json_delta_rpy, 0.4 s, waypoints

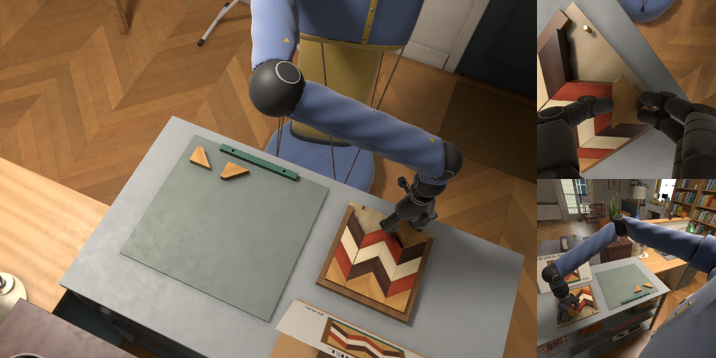R 643 251 59, 1 -1 -100, -51 86 -1, 36, tips 0 -30 159, 15 29 160, -15 27 160. Camera 1303 -52 1411, -48 -7 -88, -18 98 2

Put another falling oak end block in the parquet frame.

{"arm": {"position": {"x": 5.2, "y": 0.7, "z": -16.9}, "rotation": {"roll": 0.0, "pitch": 0.1, "yaw": 0.5}, "grip": 0.14, "thumb": {"thumb_x": 0.0, "thumb_y": 5.8, "thumb_z": -2.3}, "index": {"index_x": 0.0, "index_y": -5.9, "index_z": -2.1}, "middle": {"middle_x": 0.0, "middle_y": -3.9, "middle_z": -1.2}}}
